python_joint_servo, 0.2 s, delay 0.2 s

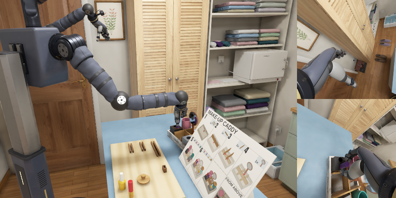R joints 10 37 34 59 -120 75 110, 443 -602 109, 3 1 -100, 93 37 3, 31, tips 15 24 124, 24 71 126, 6 70 125, -10 41 61, -21 40 55. L joints 103 20 -71 87 67 -98 61, 590 41 577, 0 0 -100, -100 0 0, 96, tips 15 12 123, 21 -106 124, 4 -106 125, -13 -107 122, -28 -104 102. Torso joints 916. Base. Camera -603 -1008 632, 82 47 -32, 49 -87 -3
right.servo_j([0.172, 0.653, 0.600, 1.025, -2.103, 1.317, 1.912])
right.gripper.move(0.031)
right.move_thumb(0.015, 0.024, 0.124)
right.move_index(0.024, 0.071, 0.126)
right.move_middle(0.006, 0.070, 0.125)
right.move_ring(-0.010, 0.041, 0.061)
right.move_little(-0.021, 0.040, 0.055)
left.servo_j([1.797, 0.343, -1.240, 1.511, 1.163, -1.716, 1.073])
left.gripper.move(0.096)
left.move_thumb(0.015, 0.012, 0.123)
left.move_index(0.021, -0.106, 0.124)
left.move_middle(0.004, -0.106, 0.125)
left.move_ring(-0.013, -0.107, 0.122)
left.move_little(-0.028, -0.104, 0.102)
torso.move(0.916)
base.move(0.000, 0.000, 0.000)

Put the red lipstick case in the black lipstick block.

right.servo_j([0.168, 0.657, 0.602, 1.043, -2.102, 1.327, 1.926])
right.gripper.move(0.032)
right.move_thumb(0.015, 0.023, 0.124)
right.move_ring(-0.010, 0.041, 0.064)
right.move_little(-0.021, 0.039, 0.059)
left.servo_j([1.797, 0.343, -1.240, 1.512, 1.163, -1.716, 1.074])
